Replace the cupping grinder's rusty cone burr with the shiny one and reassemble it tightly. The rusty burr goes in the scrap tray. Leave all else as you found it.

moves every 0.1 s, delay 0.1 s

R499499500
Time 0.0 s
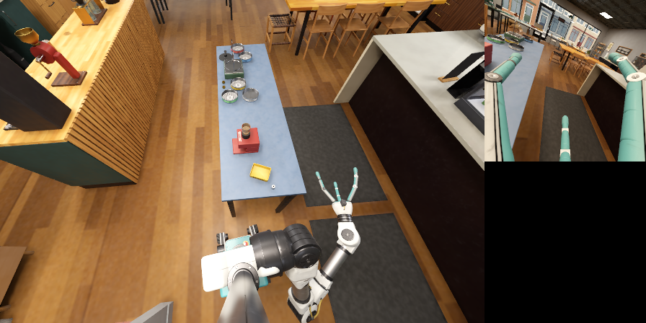C562 R621703329510507599599510490175t500404700i583548700m417548700e563734192

B501504504
B503515513
B507530525
B509545537
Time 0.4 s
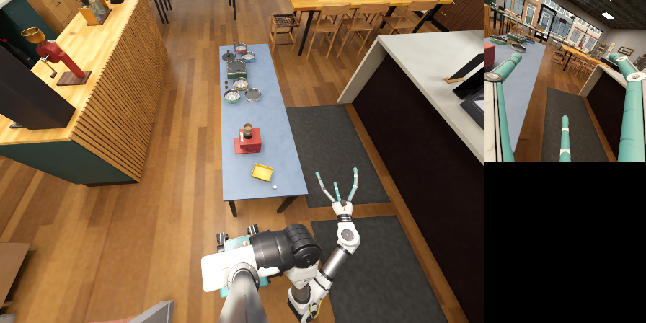C563 R619704328510507599599511490175t500404700i583548700m417548700e560734191

B511556546
B512561551
B512560551
B511555548
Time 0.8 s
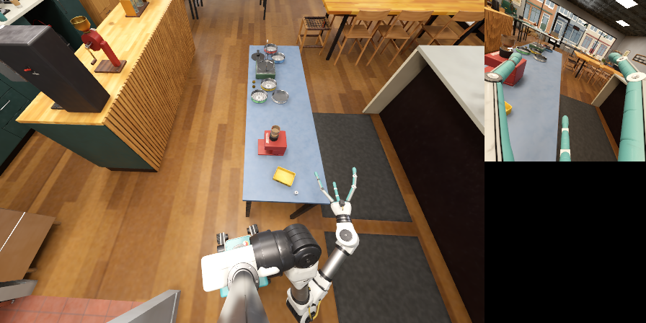C563 R618703328510506599599510490175t500404700i583548700m417548700e562733189

B509546541
B507534531
B504519518
hold
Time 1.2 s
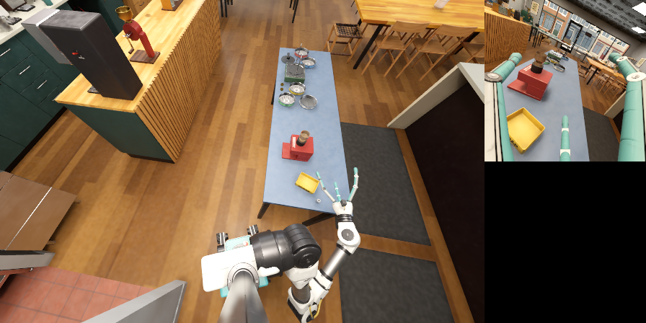C562 R624702329510507599599509489175t500404700i583548700m417548700e568734192

hold
hold
hold
hold
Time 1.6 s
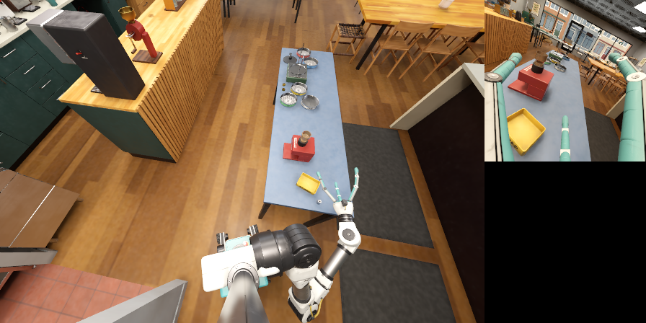C562 R623704329510507599599510490175t500404700i583548700m417548700e564734192

hold
hold
hold
hold
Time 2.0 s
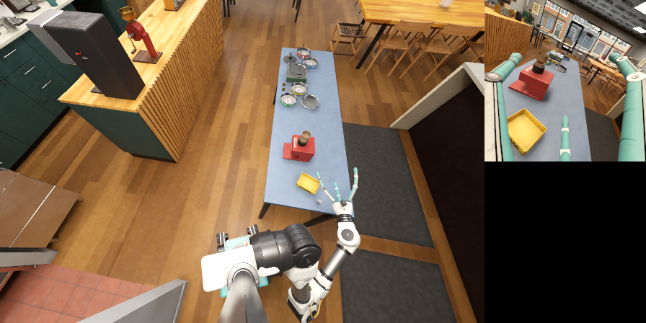C562 R621703329510507599599510490175t500404700i583548700m417548700e563734192

hold
R496496510495501506500t500502500i498499500m502499500
R493493521490501512500t500508500i493496500m507496500
R489490532486502518500t500512500i490494500m510494500e572479508
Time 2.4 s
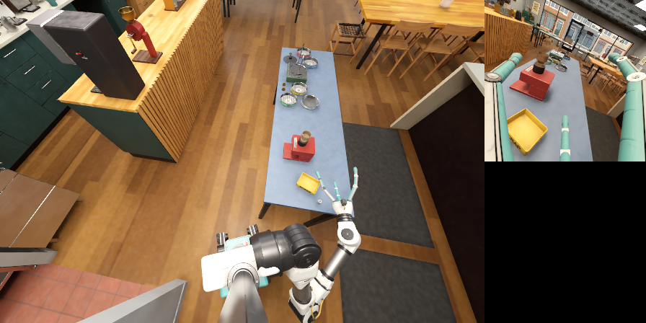C562 R621703330510509599599513489175t500405700i582547700m418547700e565733191

R489489538483504521500t500511500i490494500m510494500e574491535
R489488543481506524500t500511500i491495500m509495500e579496557
R488486549478509527500t500511500i490495500m510495500e593485577
R487484554475512530500t500511500i491495500m509495500
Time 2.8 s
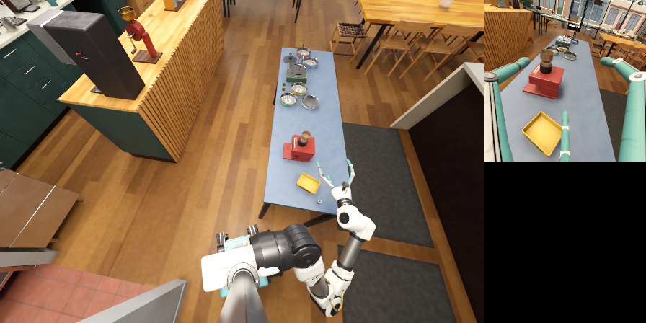C562 R617701342508530595593533482144t500422700i568539700m432539700e588729198

R487483557474516530500t500511500i491494500m509494500
R486482559473518530500t500511500i491494500m509494500
R484482560472520528500t500511500i490494500m510494500
R483482559472522526500t500511500i490495500m510495500
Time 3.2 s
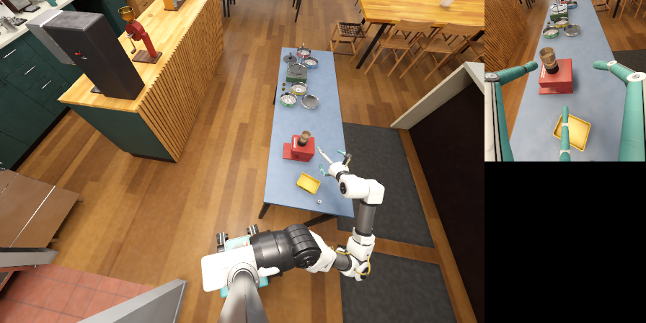C563 R612698360507558581573553456115t500437700i556532700m444532700e620716230

R483483559472523524500t500511500i490495500m510495500
R484484556474524521500t500511500i490494500m510494500
R486486550476523517500t500505500i494496500m506496500
R490489542479522514500t500520497i475486496m525486496
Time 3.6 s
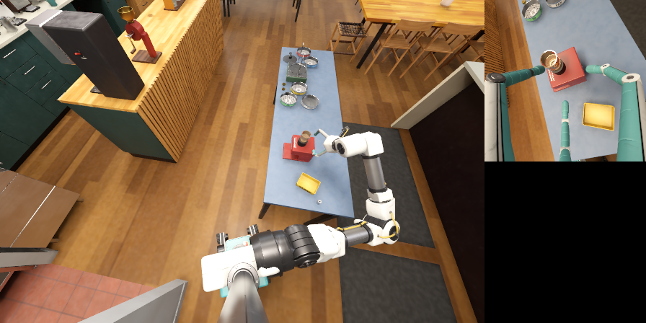C563 R607696377505582556543549424086t500451700i543525700m457525700e637682262

R493492537481521512500t500502500i498499500m502499500e487380542
R494496537480522511500e470388548
R494499539479525510500
R492505541476528509500
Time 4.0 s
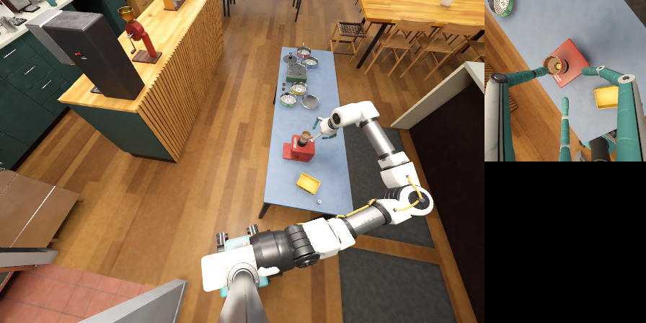C563 R604695389504594533516532407077t500455700i538522700m461522700e634641279

R489511542475529508500
R489516537479528507500
R490518529485525505500
R493516519492520503500
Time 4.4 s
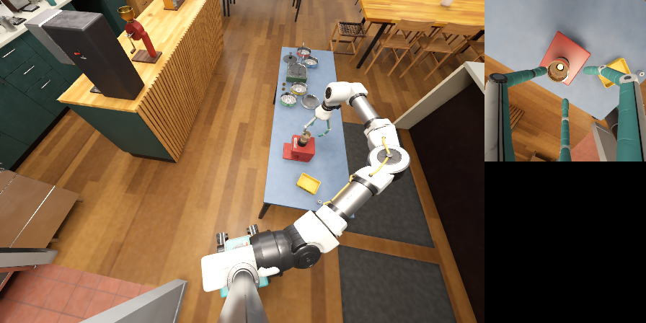C563 R602700399501600505483505402080t500454700i540523700m460523700e614621303

R495512511497515501500
R497507505499509500500
R498503502
hold
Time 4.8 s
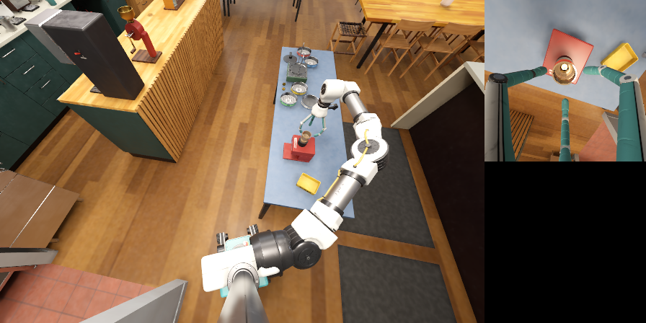C563 R600704403500600499467499406080t500454700i540523700m460523700e606624313

hold
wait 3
R499498497
R498497496
R498496496
